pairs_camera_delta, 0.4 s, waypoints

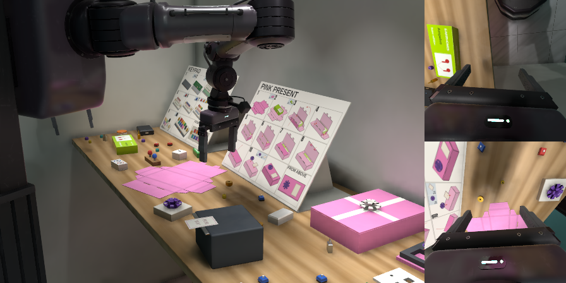R 16 29 1254, -4 95 31, -66 21 -72, 110. L -497 -48 1652, 19 97 15, -94 23 -26, 110. Base. Camera 1265, -2 -96 -27

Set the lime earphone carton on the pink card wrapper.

R: position x=+0 y=+0 z=+0 | L: position x=+33 y=-12 z=+20 rotation rx=+4.3 ry=-2.1 rz=+7.3 | base forward=+0 left=+0 turn_left=+0.0
